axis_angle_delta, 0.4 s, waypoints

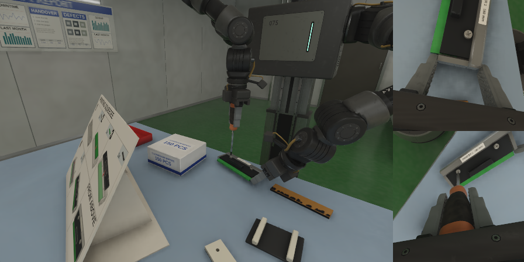R 417 -65 165, 0 0 -100, 63 78 0, 29. L 467 72 18, -19 -58 -79, -95 32 0, 58. Base. Camera 1035 232 392, -75 -56 -36, -60 80 0

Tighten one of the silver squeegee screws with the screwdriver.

right position: 0.0 0.0 -1.2; rotation: 0.00 0.00 -1.00 15.8; gripper: 0.0
left position: 0.0 0.0 0.0; rotation: 0.84 0.33 0.43 0.1; gripper: 4.8
base: 0.0 0.0 0.0
